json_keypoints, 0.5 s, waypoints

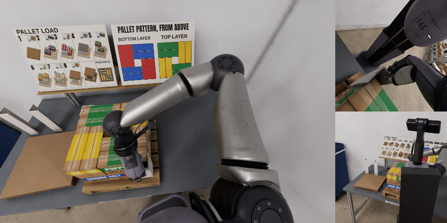R 264 6 308, 12 -5 -99, -99 9 -13, 0, tips 12 33 104, 18 47 106, 3 45 105, -11 42 102. Base. Head -23 53. Camera 120 -29 788, 56 -24 -80, -39 -92 0
{"arm": {"points": [249.0, 11.4, 427.0, 273.5, 4.9, 309.3, 253.7, 6.6, 306.8], "thumb": [12.3, 33.4, 104.4], "index": [17.5, 46.6, 105.5], "middle": [3.4, 45.2, 105.0], "ring": [-10.5, 41.7, 102.0]}, "base": [0.0, 0.0, 0.000], "head": [-0.401, 0.921]}

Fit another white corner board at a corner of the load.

{"arm": {"points": [254.4, 14.2, 407.5, 279.6, 7.6, 289.9, 259.8, 9.3, 287.3], "thumb": [11.6, 44.5, 100.3], "index": [16.7, 38.6, 102.6], "middle": [3.6, 43.7, 103.9], "ring": [-10.8, 40.4, 101.5]}}
